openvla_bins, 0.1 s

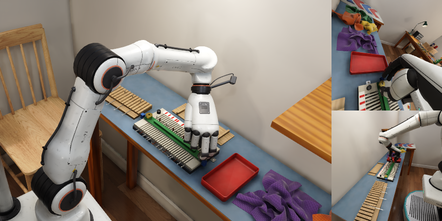R 127 129 1248, -8 78 62, 8 63 -77, 30, tips 21 41 177, 34 92 178, 9 93 178, -14 57 94, -30 55 84. Base. Camera 936, 8 -78 -62

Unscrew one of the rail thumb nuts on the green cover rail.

128 128 129 124 163 155 28 128 128 128 128 125 128 128 125 128 128 128 128 128 128 128 128 128 128
